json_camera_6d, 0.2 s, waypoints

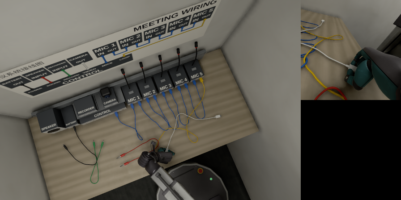R 105 317 1367, 12 -15 98, 95 31 -7, 0, tips 18 34 104, 19 60 103, 7 32 74, -8 28 69, -16 29 62. Base. Camera 1404, 0 -18 -98
{"arm": {"position": [0.105, 0.317, 1.367], "rotation": [0.290, -0.941, -0.176, 0.950, 0.306, -0.068], "gripper": 0.000, "thumb": [0.018, 0.034, 0.104], "index": [0.019, 0.060, 0.103], "middle": [0.007, 0.032, 0.074], "ring": [-0.008, 0.028, 0.069], "little": [-0.016, 0.029, 0.062]}, "base": [0.000, 0.000, 0.000]}

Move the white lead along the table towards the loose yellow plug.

{"arm": {"position": [0.106, 0.318, 1.370], "rotation": [0.299, -0.938, -0.175, 0.947, 0.314, -0.062], "gripper": 0.000, "thumb": [0.019, 0.050, 0.094], "index": [0.022, 0.045, 0.094], "middle": [0.007, 0.032, 0.074], "ring": [-0.008, 0.028, 0.067], "little": [-0.015, 0.030, 0.064]}, "base": [0.000, 0.000, 0.000]}
